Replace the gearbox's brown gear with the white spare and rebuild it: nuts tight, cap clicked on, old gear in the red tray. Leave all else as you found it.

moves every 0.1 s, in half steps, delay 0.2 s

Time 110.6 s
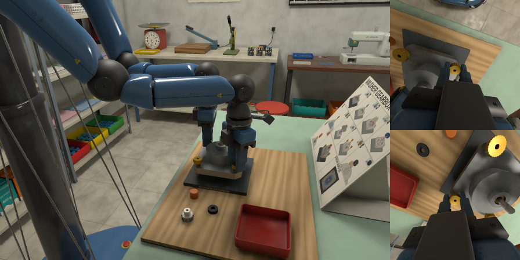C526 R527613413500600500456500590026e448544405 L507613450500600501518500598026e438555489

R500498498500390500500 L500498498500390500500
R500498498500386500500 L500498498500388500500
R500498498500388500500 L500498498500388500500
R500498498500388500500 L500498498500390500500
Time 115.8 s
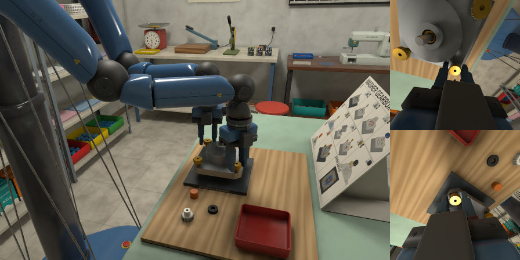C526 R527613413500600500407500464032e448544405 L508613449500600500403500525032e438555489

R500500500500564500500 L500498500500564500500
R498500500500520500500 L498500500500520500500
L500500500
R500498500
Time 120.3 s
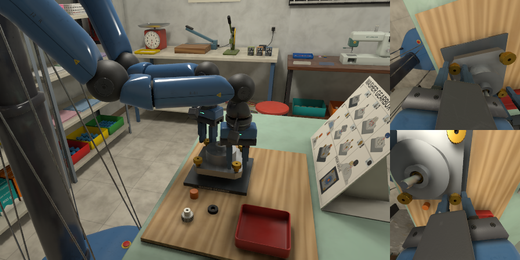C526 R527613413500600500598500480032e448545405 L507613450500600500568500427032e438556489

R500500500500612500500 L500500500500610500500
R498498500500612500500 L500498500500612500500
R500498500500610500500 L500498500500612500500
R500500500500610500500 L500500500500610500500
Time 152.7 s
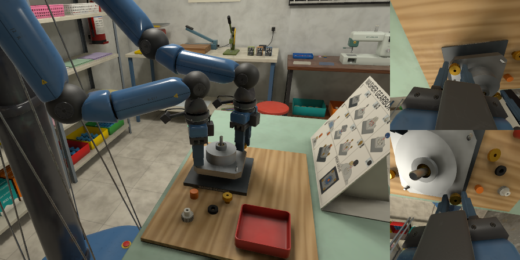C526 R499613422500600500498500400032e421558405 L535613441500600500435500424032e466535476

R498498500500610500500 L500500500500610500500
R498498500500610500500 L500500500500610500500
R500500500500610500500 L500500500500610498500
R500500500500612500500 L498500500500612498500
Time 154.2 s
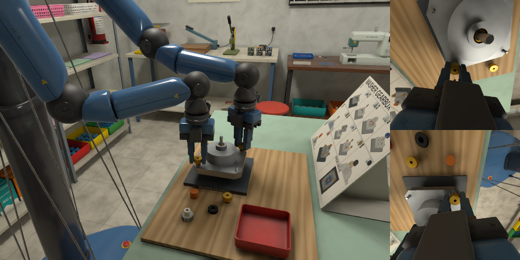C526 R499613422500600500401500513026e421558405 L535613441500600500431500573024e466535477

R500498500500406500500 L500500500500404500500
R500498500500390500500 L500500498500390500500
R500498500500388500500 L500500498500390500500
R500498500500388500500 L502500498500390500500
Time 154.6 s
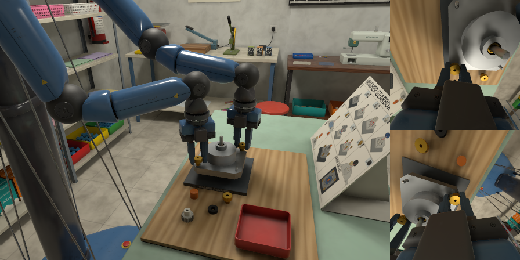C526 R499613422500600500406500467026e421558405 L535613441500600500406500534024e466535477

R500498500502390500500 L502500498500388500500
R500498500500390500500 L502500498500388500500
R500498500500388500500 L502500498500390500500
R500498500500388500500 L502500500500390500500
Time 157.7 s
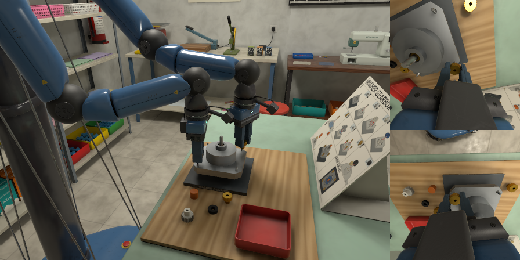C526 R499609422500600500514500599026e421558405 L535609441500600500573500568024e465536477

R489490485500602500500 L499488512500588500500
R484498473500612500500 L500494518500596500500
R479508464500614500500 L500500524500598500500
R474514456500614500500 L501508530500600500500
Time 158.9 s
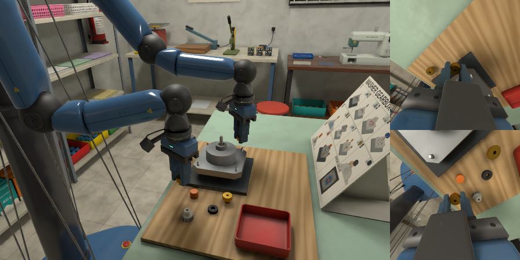C526 R486616400500600500562500422026e407561399 L536615456500600500529500404024e463541485

R493530485500564500500 L501534508500556498500
R495528494500534500500 L500532504500530500500
R498522498 L500524500
R500516500 L500516500
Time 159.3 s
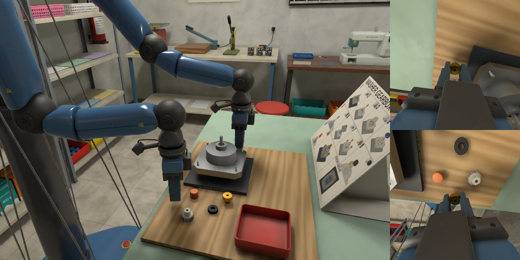C526 R483623394500600500499500400026e404562398 L536623460500600500470500405024e464540486

R500512500500500500512 L498512500500502500514
hold
hold
hold
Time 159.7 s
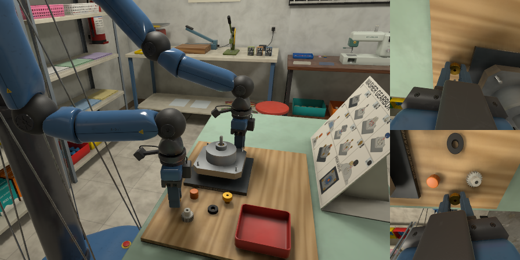C526 R483627394500600500494500400026e404562398 L536627460500600500466500406024e466538485

hold
hold
R498486500 L500486500
R498470500 L500470500
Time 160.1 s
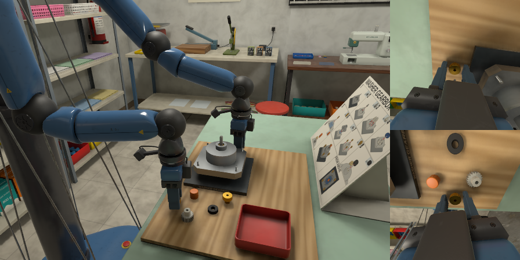C526 R483627394500600500494500400038e404562398 L536627460500600500466500406038e466538485

R500448500 L500452500
R500432500 L498438498500500500514
R500426500 L491428487
R500428500 L482422474
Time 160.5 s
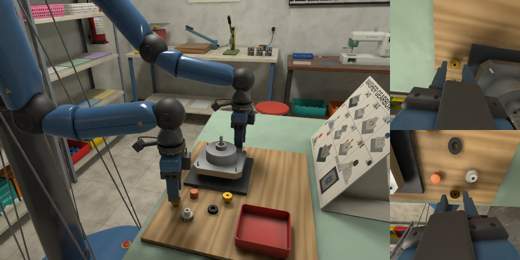C526 R483619394500600500494500400038e403562398 L536619460500600500466500406038e464541486

R500446500 L468422455
R500468500 L458426436
R500484500 L449436424
L447448421
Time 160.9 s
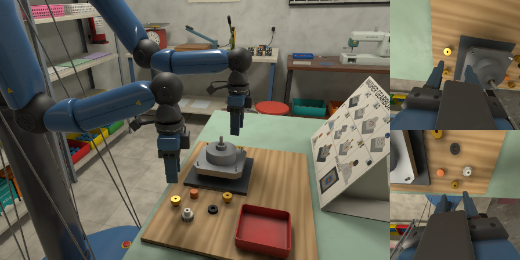C526 R483605394500600500494500400038e405562398 L531602452501600500466500406052e458545485

L451466428
L460484439
L474504460
L486520477
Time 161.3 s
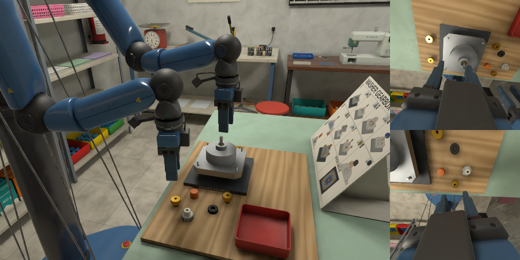C526 R483604394500600500494500400038e405561398 L520593436500600500466500406052e453546479

L493536491
L498546496
L498550500
L498546500500500500460
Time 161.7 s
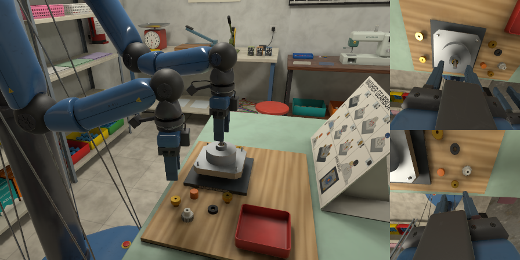C526 R483604394500600500494500400038e405561398 L517598432500600500466500406052e452546476

L500532500500500500460
L500516500500500498460
hold
L500500500500500500460
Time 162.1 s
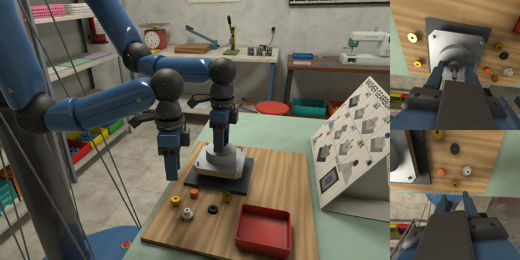C526 R483604394500600500494500400038e405561398 L517607431500600500466500406051e451546476

L500498500500500500490
L500498500500500500490
L500498500500500500490
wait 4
L500486500
L500468500
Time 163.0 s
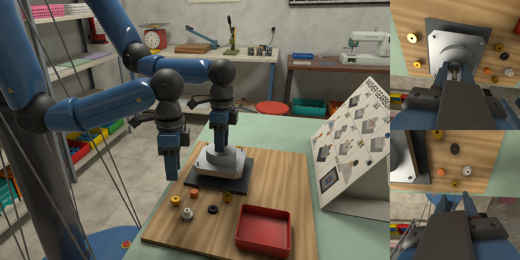C526 R483604394500600500494500400038e405561398 L517607431500600500466500406034e451546476

L500440500
L498414500
L500402500
R500498502500500500496 L500404502
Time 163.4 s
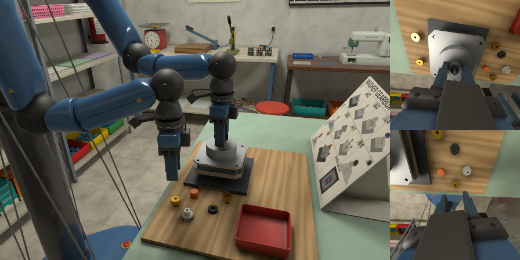C526 R483604394500600500494500400038e405561398 L517601431500600500466500406034e451546477

R509492513 L506426518
R523484528 L511452537
R542478546 L520480564
R558474563 L528502590
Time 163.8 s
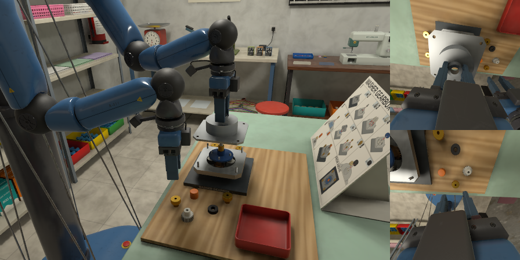C526 R484603395500600500494500400038e406561398 L518582433500600500466500406034e453544476

R567474574 L534518605
R572472580 L535526615
R572474582 L535530617
R572476580 L534528613
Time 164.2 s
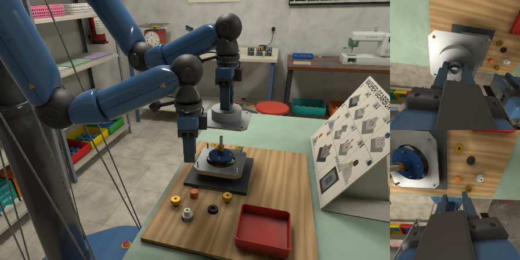C526 R496598408499600500494500400034e419559401 L523581451500600500466500406034e454547484

R563482571 L532528614
R551490558 L534532613
R534502537 L529548598
R520514522 L525566580
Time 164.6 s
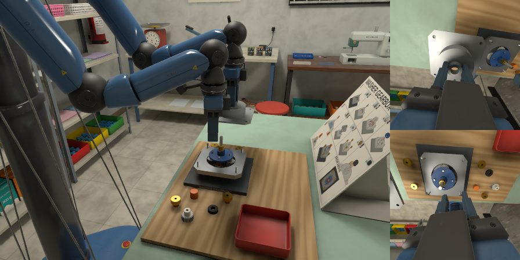C526 R512594425499600500494499400034e436552408 L531589477500600500466500406034e455548495

R507532509 L517578555
R500548502 L509582531
R498554498 L503578510
R498550498502500498466 L500566500
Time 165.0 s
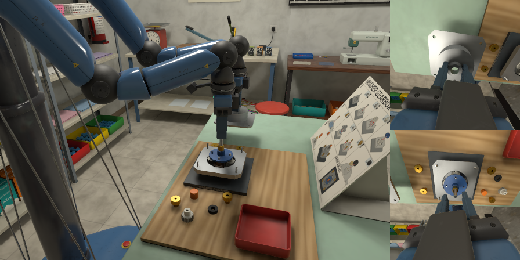C526 R517597432499600500494500400034e441548411 L537604496500600500466500406034e457548502

R498534498 L500542496
R498518498 L498522498
L498506498
R498500500
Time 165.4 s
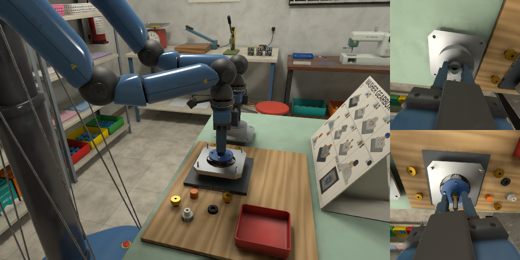C526 R517608431500600500494500400034e440549411 L537619497500600500466500406034e458547502

L500496498
hold
hold
hold
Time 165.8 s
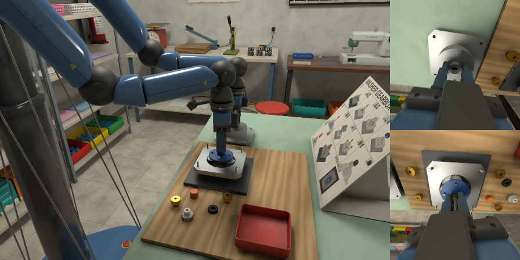C526 R517609431500600500494500400016e440549411 L537620497500600500466500406034e459547502

hold
hold
R498498500
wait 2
R498486500
R498470500
R498454500
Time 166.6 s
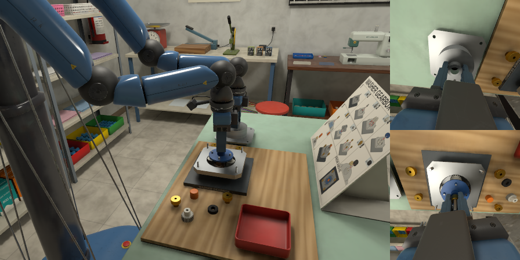C526 R517608431500600500494500400016e440549411 L537620497500600500466500406034e459547502

R498444500
R498444500
R498450498
R495468486
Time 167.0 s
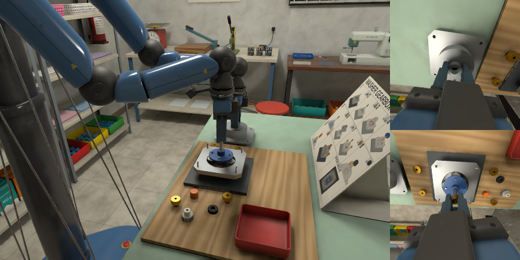C526 R517598431500600501494501400016e440549411 L537620497500600500466500406034e459547502

R489490471
R483514449
R478532432
R474550418
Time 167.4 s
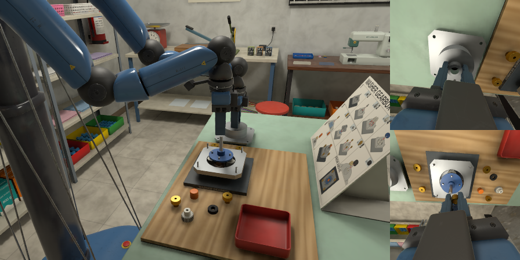C526 R515593427500600501494501400016e439549410 L537620497500600500466500406034e459547502

R472564412
R475574422498500500500
R478578438
R484578457
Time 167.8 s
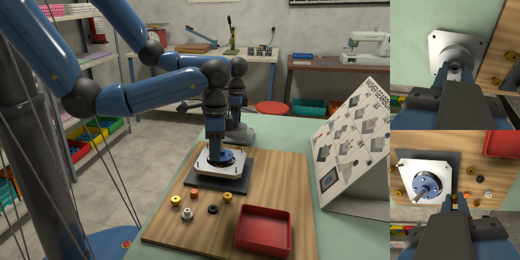C526 R510605409500600501494501400016e432554403 L537620497500600500466500406034e459547502

R492574475
R495566488
R498552498
R500532500
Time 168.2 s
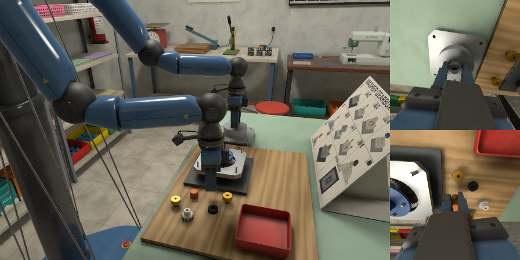C526 R507623400499600500494500400016e428556399 L537620497500600500466500406034e459547502

R500516500500500498518
hold
hold
hold
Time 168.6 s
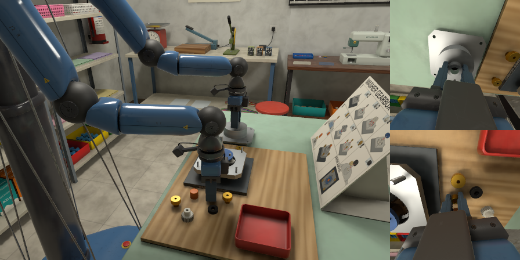C526 R508629400500600500494500400016e429555399 L537620497500600500466500406034e459547502

R498500500
hold
hold
hold
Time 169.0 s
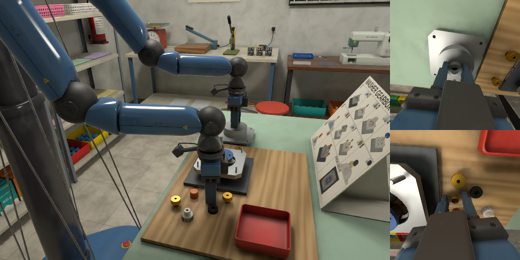C526 R507629400500600500494500400034e429555399 L537620497500600500466500406034e459547502

R498484500
R498468500
R500452500
R500438502500498502506
R503426514500492502500
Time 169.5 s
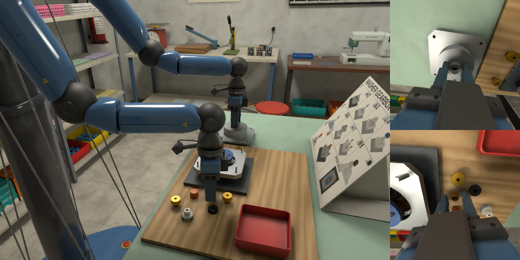C526 R507626400500600500494500400034e428556399 L537620497500600500466500406034e459547502

R509420529500486500500
R515420551500476500500
R520422568500468500500
R525430580500466500500
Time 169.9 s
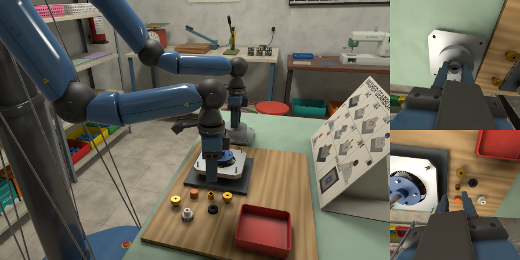C526 R508610404500600500500500400034e428555400 L537620497500600500466500406034e459547502

R526442586500464502500
R523458578500464502500
R518478563500466500500
R512500543502474500500
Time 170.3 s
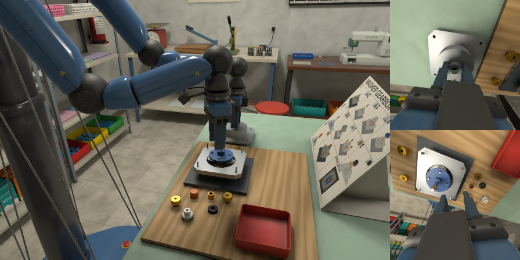C526 R514595421500600500526500404040e436551407 L537620497500600500466500406034e459547502

R508520523502482500500
R503546510500490500500
R500566502
R498572500
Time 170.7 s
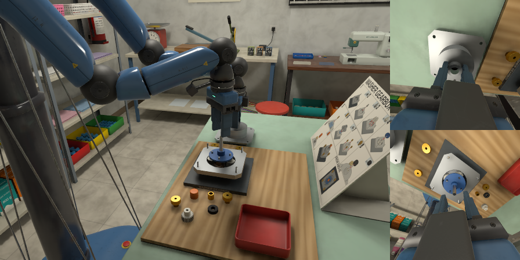C526 R517595431499600500546500411040e441548411 L537620497500600500466500406034e459547502

R498566498502500498460
R498542500
R498518500
R498504500500500500500
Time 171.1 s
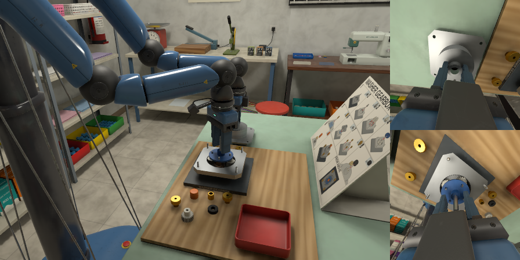C526 R517610431500600500547500412040e440549411 L537620497500600500466500406034e459547502

hold
R498500500
hold
hold
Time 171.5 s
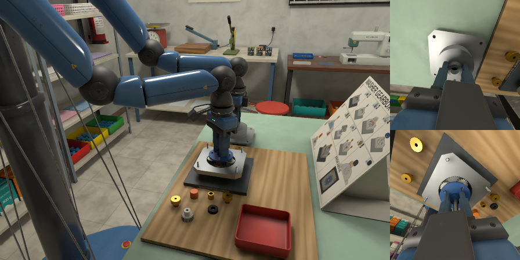C526 R517612431500600500547500412023e440549411 L537620497500600500466500406034e459547502

hold
R498486500
R498470500
R498446500
R498426500
R498420500
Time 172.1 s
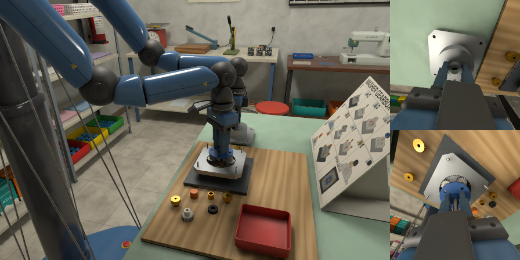C526 R517608431500600500547500412023e440549411 L538620497500600500466500406034e459547502

R498426496
R496450482
R495476464
R490500439
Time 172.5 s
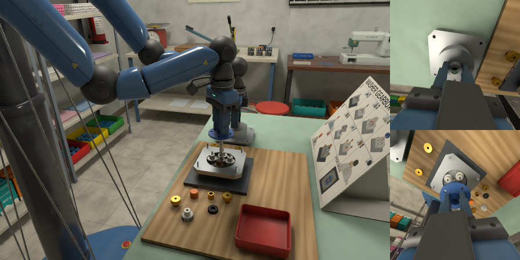C526 R517592431500600500547500412023e441549411 L537620497500600500466500406034e459547502

R486516415
R483530399
R482540391
R482548389
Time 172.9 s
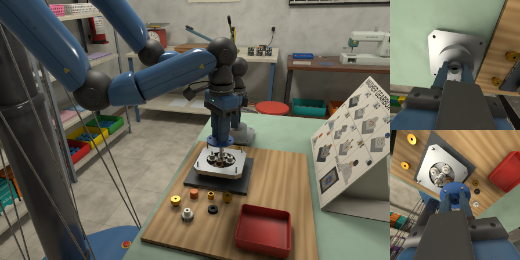C526 R515593415500600500547501412023e438551406 L537620497500600500466500406034e459547502

R482552389
R482554389
R484554393
R485556405
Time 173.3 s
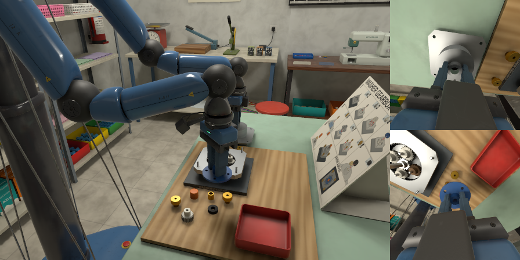C526 R511604391499600501547501412023e432554397 L537620497500600500466500406034e459547502

R487558421
R491556447
R495552470
R499546488
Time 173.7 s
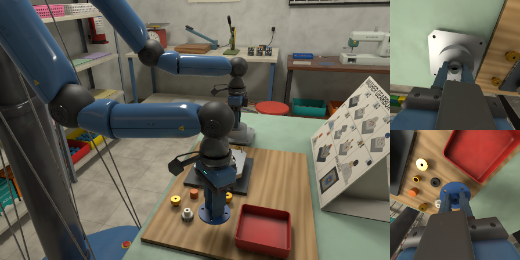C526 R508617371499600501547501412023e431554390 L537620497500600500466500406034e459547502

R500538498
R500526500
R498514500500500500517
hold
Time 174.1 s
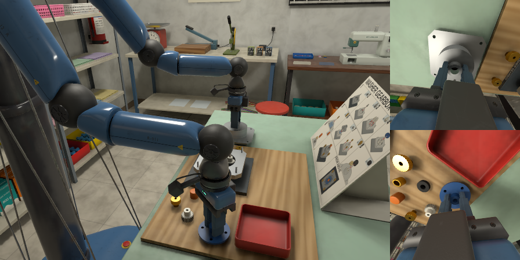C526 R508627368499600500547500412023e432553389 L537620497500600500466500406034e459547502

hold
hold
hold
hold
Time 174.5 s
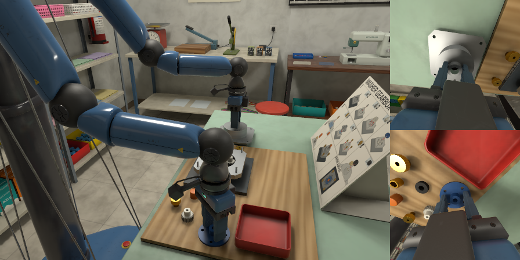C526 R508628368499600500547500412040e432553389 L537620497500600500466500406034e459547502

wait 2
R500486500
R500470500
R498450500
R498434504500498500491
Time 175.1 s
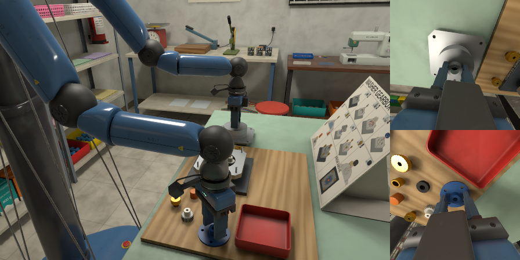C526 R508626368499600500547500412040e432553389 L537620497500600500466500406034e459547502

R502424520500492500500
R504422540500482500500
R508426568500472500500
R513436593500464500500
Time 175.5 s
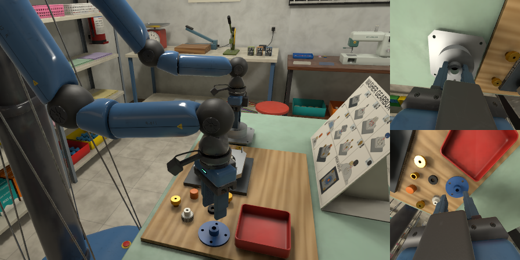C526 R508611371500600500551500414032e430554390 L537620497500600500466500406034e459547502

R514458611500460502500
R515476621500458502500
R515484625502458500500
R515484621502460500500
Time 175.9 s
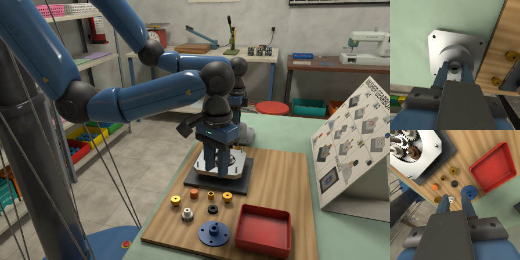C526 R511599393500600499573500431031e432554396 L537620497500600500466500406034e459547502

R512480607500460500500
R510478587502460500500
R507486560502468500500
R503500534500478500500
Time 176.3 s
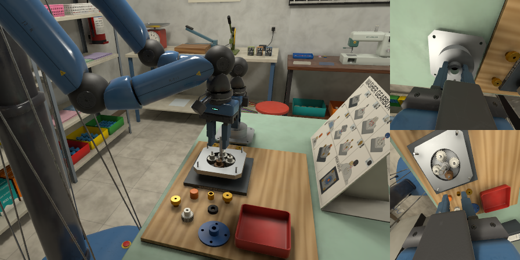C526 R514596418500600499591500457031e436552405 L537620497500600500466500406034e459547502

R501524514500488500500
R500546502
R498560498502500500500
R498568498
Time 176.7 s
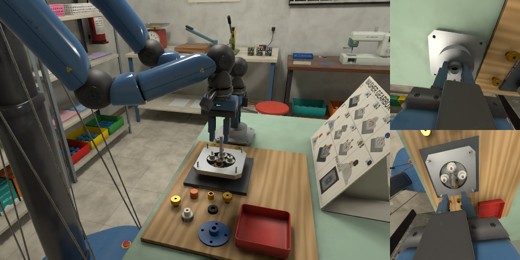C526 R515598425500600499596500471031e438550408 L537620497500600500466500406034e459547502

R498566500
R500554500500500498469
R500534500
R498516500
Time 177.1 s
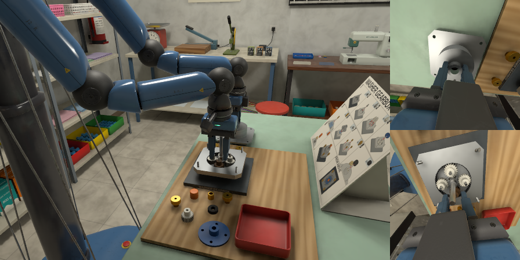C526 R515613424499600500596501471031e437551408 L537620497500600500466500406034e459547502

R498506500
hold
hold
hold
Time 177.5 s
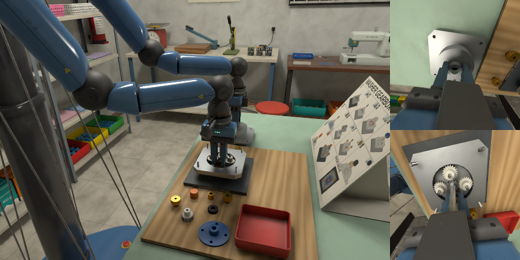C526 R515617425500600500596500471016e437551408 L537620497500600500466500406034e459547502

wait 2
R498484500
R498468500
R498444500
R498424500
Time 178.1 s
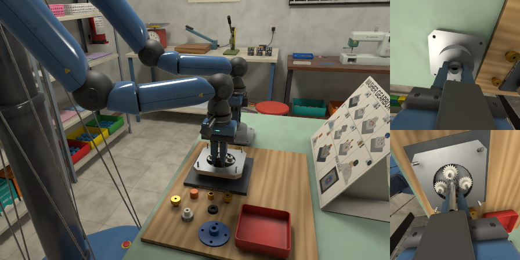C526 R515615425500600500596500471016e437551408 L537620497500600500466500406034e459547502

R498418500
R500422498
R505444486
R511470467
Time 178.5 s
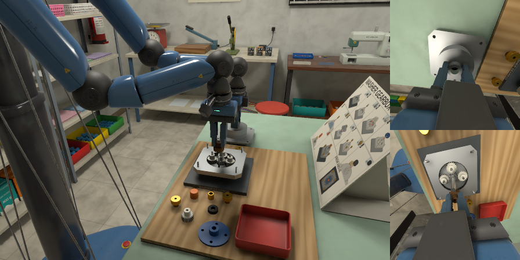C526 R515598425501600500596499471016e437551408 L537620497500600500466500406034e459547502

R517492444
R523506426
R526520411
R528530405
